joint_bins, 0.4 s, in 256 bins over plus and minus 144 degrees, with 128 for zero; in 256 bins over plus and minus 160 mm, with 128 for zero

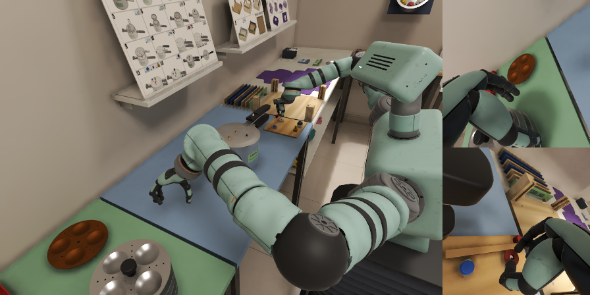R joints 112 90 -114 105 -138 78 -103, 552 -449 67, 0 1 -100, 63 -78 -1, 8, tips 15 24 90, 15 53 92, 5 37 55. L joints 135 97 -111 110 -125 84 -139, 542 384 217, 0 1 -100, -91 -41 0, 59, tips 12 -4 104, 18 -75 105, 3 -76 105. Torso joints 164. Base. Camera 180 709 685, 45 -70 -56, -86 -51 -5

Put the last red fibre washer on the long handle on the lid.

136 129 128 129 131 132 120 0 128 128 128 128 128 128 128 128 128 128 128 128 128 128 128 128 188 128 128 128 128 128 128 128 128 128 128 128 128 128
